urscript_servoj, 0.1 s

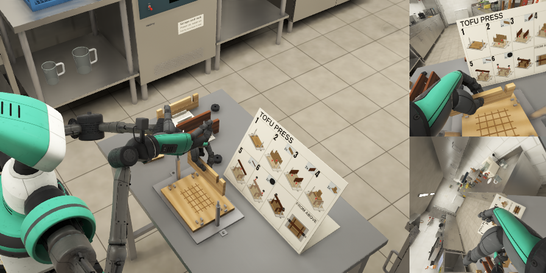R joints 19 101 46 124 -96 64 -37, 444 -256 545, 74 67 -4, 64 -72 -26, 96, tips 15 -12 123, 21 106 124, 4 106 125, -13 107 122, -28 104 102. L joints 76 7 -59 86 34 -80 79, 595 -121 132, 6 -45 -89, -99 -13 1, 6, tips 15 -36 123, 24 -57 125, 7 -58 125, -10 -43 56, -22 -42 51. Torso joints 216. Base. Camera -52 -1056 1409, 40 59 -70, 83 -56 1
servoj([0.3353, 1.7658, 0.7990, 2.1639, -1.6688, 1.1253, -0.6396]) # right
rq_move(0) # right
set_thumb([0.015, -0.012, 0.123]) # right
set_index([0.021, 0.106, 0.124]) # right
set_middle([0.004, 0.106, 0.125]) # right
set_ring([-0.013, 0.107, 0.122]) # right
set_little([-0.028, 0.104, 0.102]) # right
servoj([1.3211, 0.1293, -1.0227, 1.4966, 0.5886, -1.3893, 1.3817]) # left
rq_move(238) # left
set_thumb([0.015, -0.036, 0.123]) # left
set_index([0.024, -0.057, 0.125]) # left
set_middle([0.007, -0.058, 0.125]) # left
set_ring([-0.010, -0.043, 0.056]) # left
set_little([-0.022, -0.042, 0.051]) # left
set_torso([0.216])
set_base([0.000, 0.000, 0.0000])

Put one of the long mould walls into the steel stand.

servoj([0.3361, 1.7659, 0.7995, 2.1644, -1.6686, 1.1258, -0.6393]) # right
servoj([1.2918, 0.1090, -1.0355, 1.4679, 0.6209, -1.3108, 1.2990]) # left
rq_move(255) # left
set_thumb([0.018, -0.058, 0.114]) # left
set_index([0.022, -0.045, 0.120]) # left
set_middle([0.006, -0.047, 0.119]) # left
set_ring([-0.010, -0.043, 0.055]) # left
set_little([-0.021, -0.041, 0.051]) # left
set_base([0.000, 0.000, -0.0001])
